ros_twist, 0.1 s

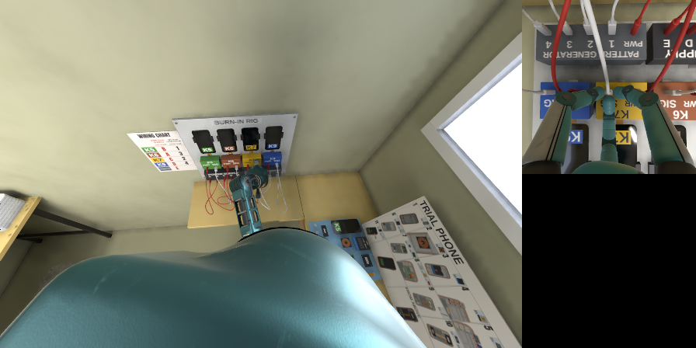R 540 228 215, 79 36 -50, -14 89 43, 5, tips 0 -17 153, 13 8 153, -1 1 144. Base. Head 22 57. Camera 94 26 909, 50 20 -84, 37 -93 0

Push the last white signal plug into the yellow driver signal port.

twist: {linear: {x: -0.045, y: -0.029, z: 0.011}, angular: {x: 0.00, y: 0.00, z: 0.00}}
gripper: {position: 0.009}
thumb: {thumb_x: 0.000, thumb_y: -0.018, thumb_z: -0.007}
index: {index_x: 0.023, index_y: 0.007, index_z: -0.006}
middle: {middle_x: 0.000, middle_y: 0.000, middle_z: 0.000}
cmd_vel: {linear: {x: 0.000, y: 0.000}, angular: {z: 0.00}}
head: {pan: 0.00, tilt: 0.00}
